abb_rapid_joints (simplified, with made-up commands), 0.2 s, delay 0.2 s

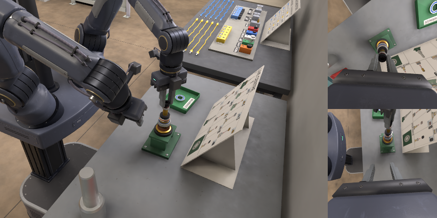R joints -6 18 -10 92 14 71 82, 459 -178 255, 0 50 -86, 100 0 0, 44. L joints -37 43 -12 77 -10 70 -2, 497 4 206, 0 -1 -100, 55 83 -1, 23. Torso joints 482. Base. Camera 715 -659 747, -25 73 -64, 92 38 8
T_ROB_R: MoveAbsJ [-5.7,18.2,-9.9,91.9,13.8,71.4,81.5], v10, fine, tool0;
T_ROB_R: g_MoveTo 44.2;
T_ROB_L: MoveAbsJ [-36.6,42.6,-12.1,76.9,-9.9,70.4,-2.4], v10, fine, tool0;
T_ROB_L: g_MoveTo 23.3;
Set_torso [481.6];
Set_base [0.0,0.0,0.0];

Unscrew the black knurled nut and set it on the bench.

T_ROB_L: MoveAbsJ [-43.5,44.0,-23.6,77.1,-1.9,69.7,43.4], v300, fine, tool0;
T_ROB_L: g_MoveTo 0.0;
Set_base [0.1,0.0,0.0];
